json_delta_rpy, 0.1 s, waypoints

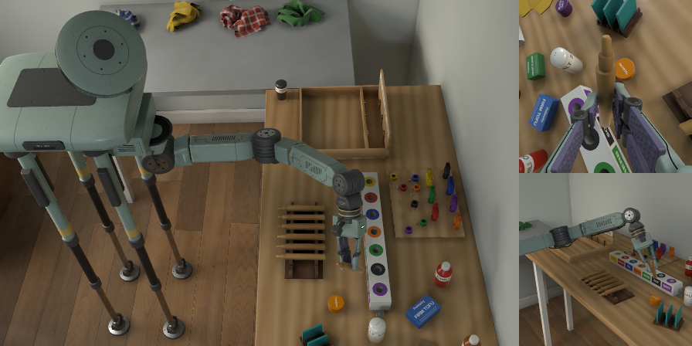R 836 -377 137, 3 -56 -83, -82 45 -34, 19. Base. Camera 718 -1300 1680, -8 63 -77, 100 4 -7

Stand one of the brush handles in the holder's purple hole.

{"arm": {"position": {"x": 22.6, "y": -7.0, "z": 4.5}, "rotation": {"roll": -7.4, "pitch": 7.1, "yaw": 7.3}, "grip": 0.09}, "base": {"forward": 0.2, "left": -0.1, "turn_left": 0.0}}
